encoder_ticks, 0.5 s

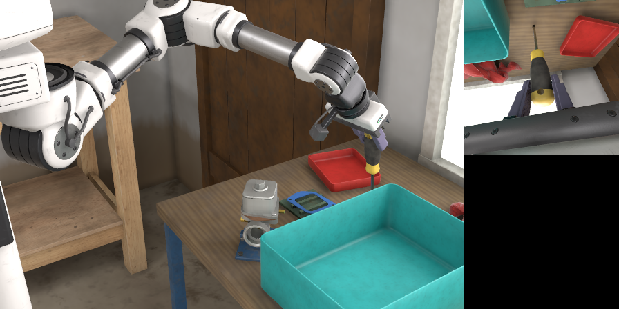R joints -29 109 95 102 109 77 93, 835 -163 185, 58 11 -81, -17 98 1, 32. Torso joints 614. Base. Camera 25 -997 758, 45 76 -47, 86 -52 -3
1713,3290,3133,3207,3284,2929,3107,32,614,0,0,2048

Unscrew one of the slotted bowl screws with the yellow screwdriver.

1762,3242,3093,3008,3045,3016,3310,0,613,0,0,2048
